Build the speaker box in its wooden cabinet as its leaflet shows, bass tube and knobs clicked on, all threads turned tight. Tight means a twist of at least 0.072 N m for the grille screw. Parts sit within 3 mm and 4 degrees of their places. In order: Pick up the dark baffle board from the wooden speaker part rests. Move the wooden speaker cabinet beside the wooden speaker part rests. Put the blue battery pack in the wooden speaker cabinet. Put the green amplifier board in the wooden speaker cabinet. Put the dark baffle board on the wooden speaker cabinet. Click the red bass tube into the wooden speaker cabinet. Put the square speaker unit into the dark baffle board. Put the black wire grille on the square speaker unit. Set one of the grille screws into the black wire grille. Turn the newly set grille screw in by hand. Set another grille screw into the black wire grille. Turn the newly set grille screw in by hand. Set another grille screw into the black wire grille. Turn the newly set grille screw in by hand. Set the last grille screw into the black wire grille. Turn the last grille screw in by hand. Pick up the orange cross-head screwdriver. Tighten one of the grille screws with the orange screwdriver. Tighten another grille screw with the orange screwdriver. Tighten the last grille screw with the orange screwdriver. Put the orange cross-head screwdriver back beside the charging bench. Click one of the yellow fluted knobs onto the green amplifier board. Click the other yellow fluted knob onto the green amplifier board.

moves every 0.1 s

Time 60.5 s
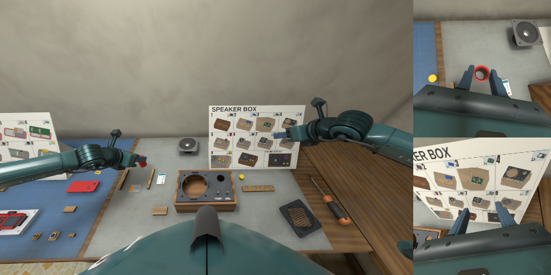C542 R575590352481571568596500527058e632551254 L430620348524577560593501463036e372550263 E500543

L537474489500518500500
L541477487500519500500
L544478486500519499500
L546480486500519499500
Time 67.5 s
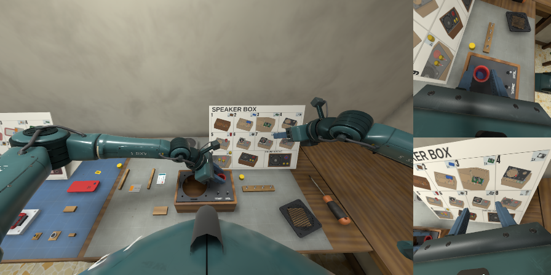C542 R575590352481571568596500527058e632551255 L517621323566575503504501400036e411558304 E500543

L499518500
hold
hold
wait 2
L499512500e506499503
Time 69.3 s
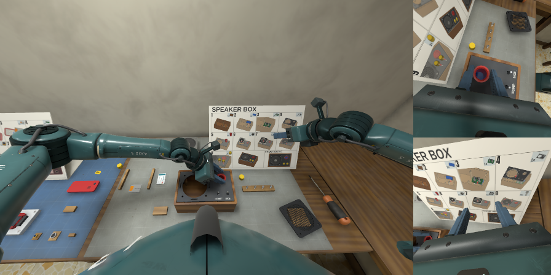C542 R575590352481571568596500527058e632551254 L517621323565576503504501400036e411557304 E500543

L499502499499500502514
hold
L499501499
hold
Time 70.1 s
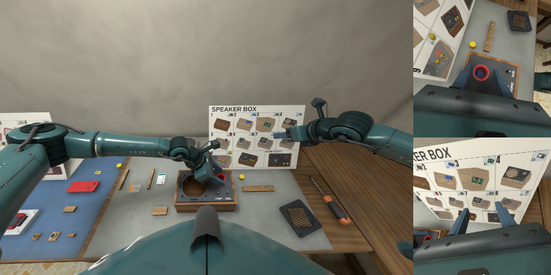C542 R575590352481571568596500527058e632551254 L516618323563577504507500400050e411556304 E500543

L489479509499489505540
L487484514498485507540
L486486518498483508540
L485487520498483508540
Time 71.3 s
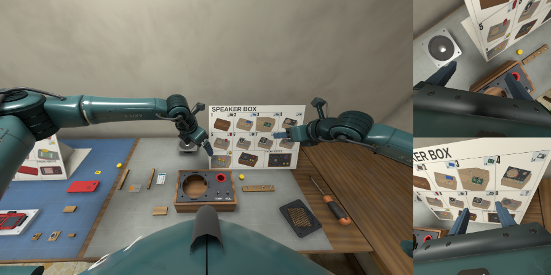C542 R575590352481571568596500527058e632550254 L495602348523594523571499430110e413538307 E500543

L481496523494483506500
L482497522494483506500
L482499522493483505500
L483501521493483504500
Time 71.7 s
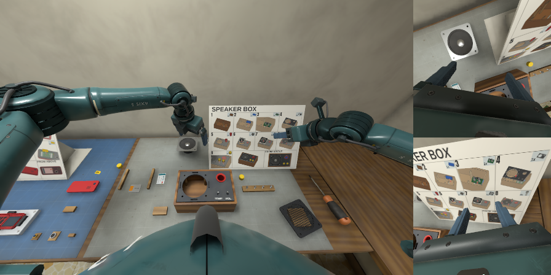C542 R575590352481571568596500527058e632550254 L487601358511598517587499450110e417536308 E500543

L483505521493483504500
L484508520493483503500
L484513519493483503500
L485518517492483503500
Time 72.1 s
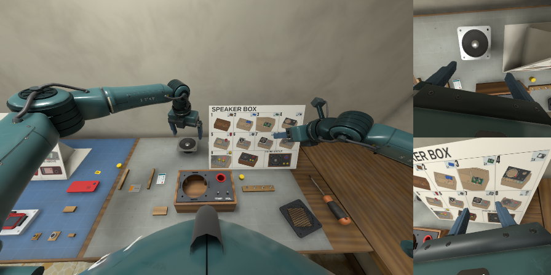C542 R575590352481571568596500527058e632550254 L480606366503600508597500474110e423538310 E500543

L487527515492484502500
L490534513493484501500
L493537509494487501500
L496533505496491501500
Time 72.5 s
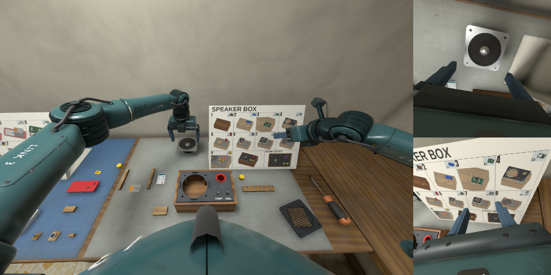C542 R575590352481571568596500527058e632550254 L476620371500600497600500495110e433547312 E500543

L499520502
L500506500500498500500
L499500500
hold
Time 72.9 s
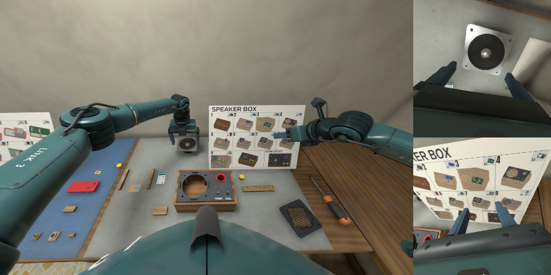C542 R575590352481571568596500527058e632550254 L476623371500600497600500498110e435550312 E500543

L500501501
L501508502
L502515503
L502519502
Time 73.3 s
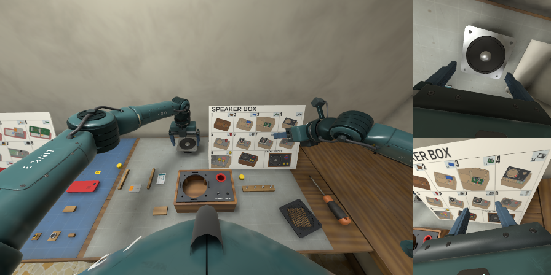C542 R575590352481571568596500527058e632550254 L476627372500600497600500498110e437552312 E500543

L501518501
L500511501
hold
hold
hold
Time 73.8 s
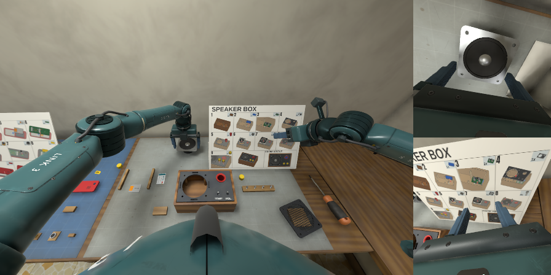C542 R575590352481571568596500527058e632550254 L476631372500600497600500498110e440555311 E500543

L500500500500500500460
L500500500500500500460
L500500500500500500460
L500500500500500500490
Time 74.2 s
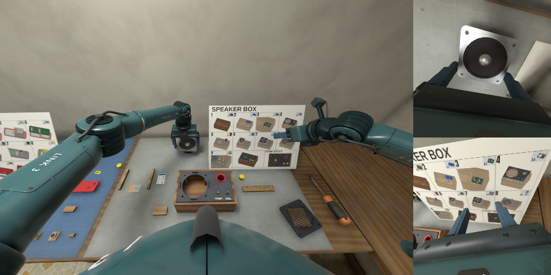C542 R575590352481571568596500527058e632550254 L476631372500600497600500498104e440555311 E500543

L500500500500500500490
L500500500500500500490
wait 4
L500484496500501500500
L500467491500503500500
L500454484501505500500
L501451477500508500500
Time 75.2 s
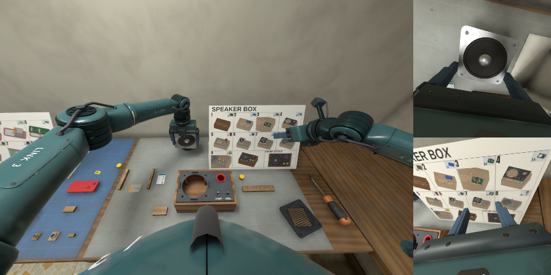C542 R575590352481571568596500527058e632550254 L476620368500600497600500494104e432548312 E500543

L502451472500511500500
L502452470500513500500
L503456468499515500500e477471492
L504460467499517499500
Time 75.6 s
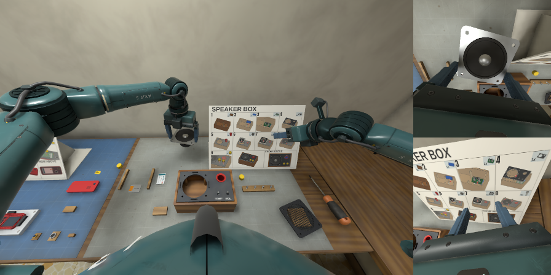C542 R575590352481571568596500527058e632550254 L477600356499600497597500476104e420536309 E500543

L504468468500519500500
L503474470500520500500
L503481473500519500500
L504486475499519500500
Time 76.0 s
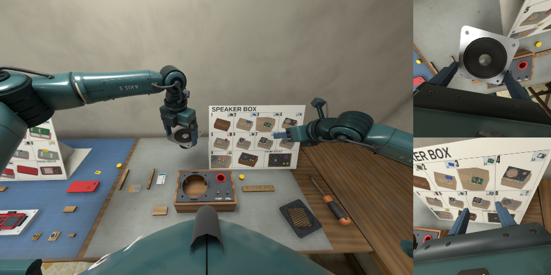C542 R575590352481571568596500527058e632550254 L478590343498600498586500450104e414530307 E500543

L504491478499519500500
L504494480500519499500
L504498482500519499500
L504501483500519500500
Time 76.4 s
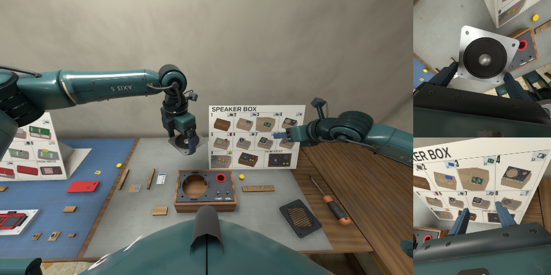C542 R575590352481571568596500527058e632550254 L480587335498600498569500427104e412529305 E500543

L504505486500519500500
L504507489500519500500
L503509492500518499500
L503511494500518499500
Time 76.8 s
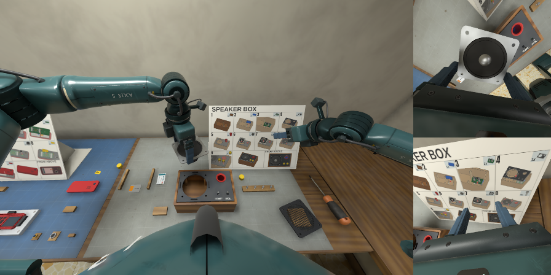C542 R575590352481571568596500527058e632550254 L481590329497600498546500411104e412530306 E500543

L503514498500519500500
L503516502501519500500
L503519509501519499500
L502522516500518499500
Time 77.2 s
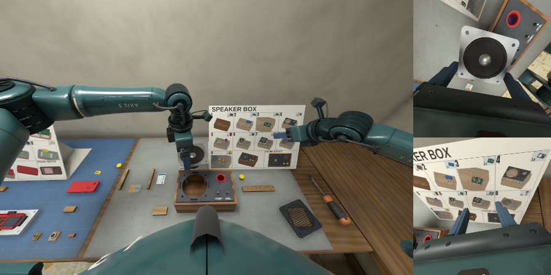C542 R575590352481571568596500527058e632550254 L483598330497600499519500402104e413535307 E500543

L501521522500515500500
L501517524500512500500
L501509516e508501503
L500503506501502499500e502499501
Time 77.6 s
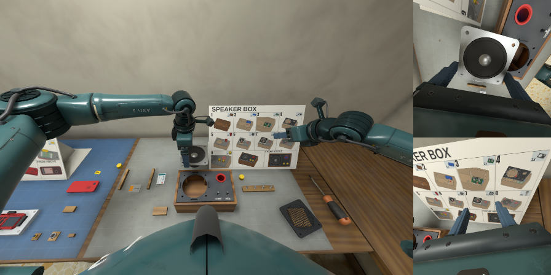C542 R575590351481571568596500527058e632550254 L483605339497600499502499400104e417538308 E500543

hold
hold
L500500482500500501500
L501500464
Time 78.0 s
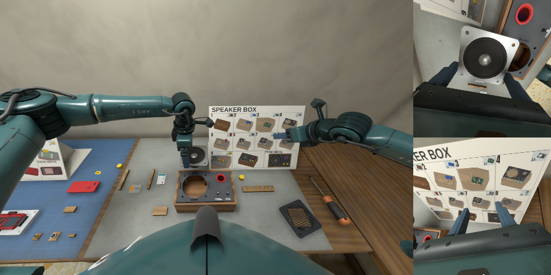C543 R575591351481571568596500527058e632550254 L483606336497600500501500400104e416539308 E500543

L501501452499500501500
L500503450499499501500
L500514461499499502500
L500524475
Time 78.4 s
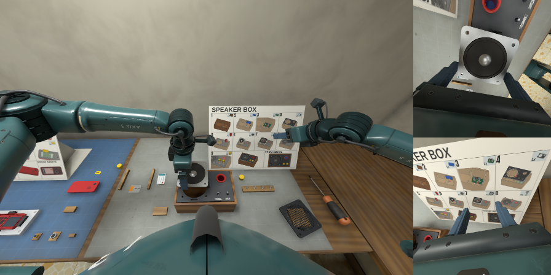C542 R575591352481571568596500527058e632550254 L483609318495600500502500400104e413539307 E500543

L501529489
L500527496
L500517500e503505501
Le502499501
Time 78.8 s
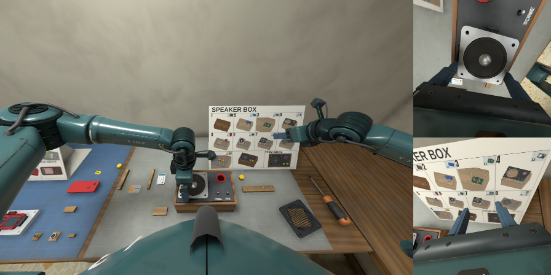C542 R575590352481571568596500527058e632550254 L483620315494600499502499400104e414544307 E500543

hold
hold
hold
hold
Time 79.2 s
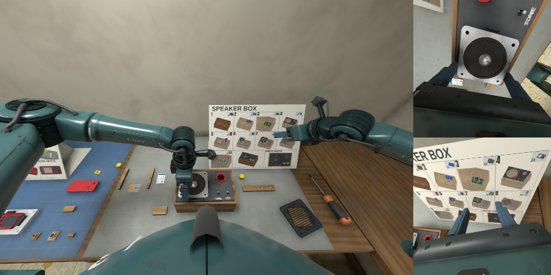C542 R575589352481571568596500527058e632550254 L483618315494600499502499400104e414543307 E500543

L501501500500500498500
L501502501500500497500
L501503501
L500503501
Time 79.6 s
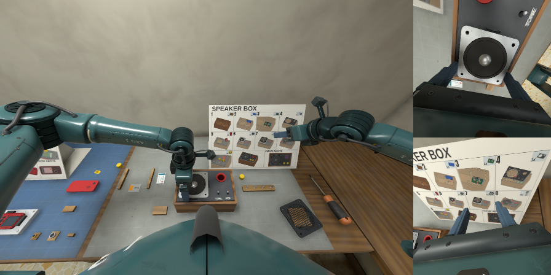C542 R575589352481571568596500527058e632550254 L484620315497600499502499400104e413544307 E500543

L500505500
L500507500500500499500
L499507499
hold
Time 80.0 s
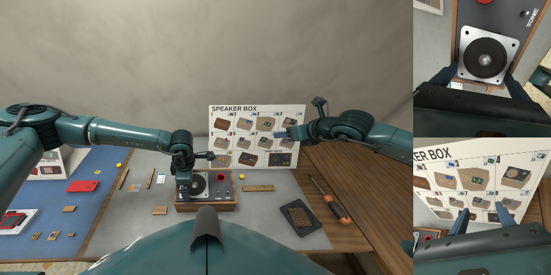C542 R575589352481571568596500527058e632550254 L484621316498600500501500400104e413545307 E500543

hold
L499504499499500501510
hold
hold
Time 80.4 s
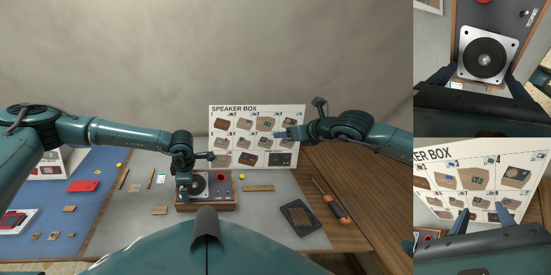C542 R575589352481571568596500527058e632550254 L484621315498600501501501400110e413545307 E500543

hold
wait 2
R512510493493500498540 L498493501499497499500
R524520485486499496540 L496482503499493497500
R533527479483498496540 L491478506500488493500
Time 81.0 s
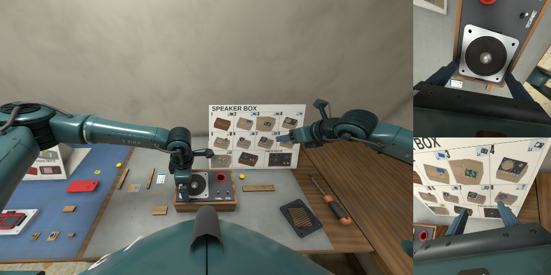C543 R580594348483578561596500527071e633549252 L483618316500600500506500400110e411544306 E500543

R537531476483498495539 L485480510500485491500
R538534476483499495500 L480483513501484490500
R536534478484499495500 L477483515502483490500
R528532482486499495500 L475484516503483490500
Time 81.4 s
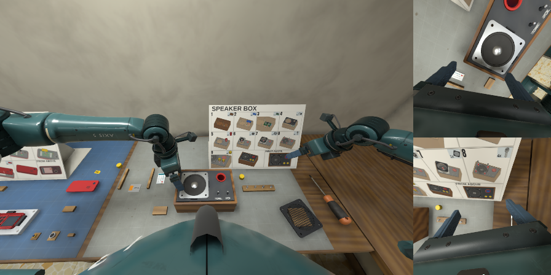C542 R596608339487591539596500530107e634547248 L475610321514599504529499404110e397542297 E500543

R519527487489499496500 L474484518504483490500
R509516494493499498500 L473484519504483491500
R503506498497500499500 L472484519505484491500
L471484519506484491500
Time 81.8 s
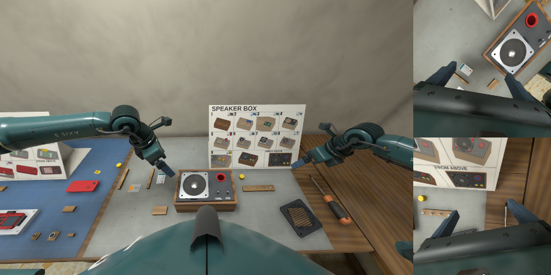C542 R601615335490595529595501531110e634549250 L464603329526596515552499414110e384541285 E500543

L470485520506483492500e478494471
L471486520506483492500e483495473
L471486521507483493500
L470487520507483493500
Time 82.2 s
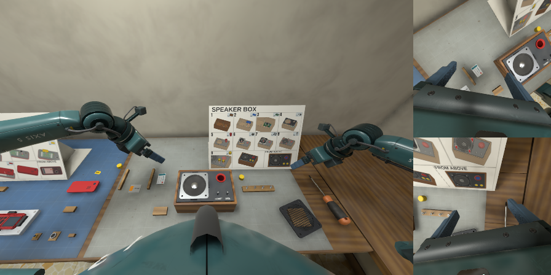C542 R600616335490595529595500531110e634549250 L451598338531590530571499430110e376541273 E500543

L470486520508483493500
L470488519509484494500
L471489519509484495500
L473491518509483495500
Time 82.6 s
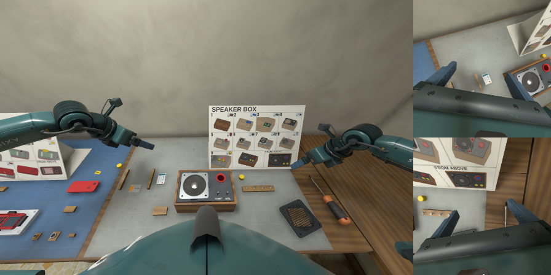C542 R600616335490595529595500531110e634549250 L438592346530582549586499449110e371541264 E500543

L474493517509483496500
L478496514509483496500
L483500511509484497500
L491501506506490498500
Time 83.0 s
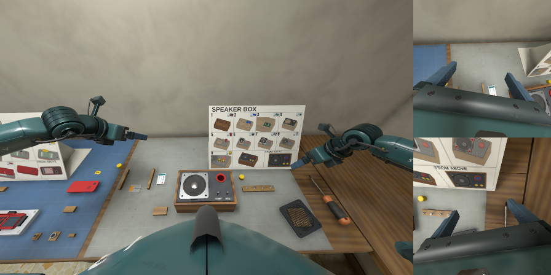C542 R600616335490595529595500531110e634549250 L429590352520573565596499472110e370542259 E500543

hold
L500499501501500500500
L500500500
hold
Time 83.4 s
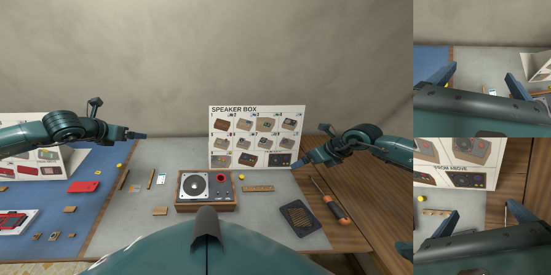C542 R600616335491595529595500531110e634549250 L428590353519571568597499474110e369542258 E500543

B499500500
B494504500
B486510500
B477518500
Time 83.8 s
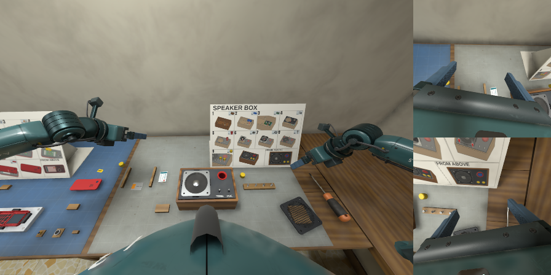C543 R600616335490595529595500531110e634549251 L428590352519571567597499474110e370542259 E500543

B468525500
B462530500
B458532500
B457533500
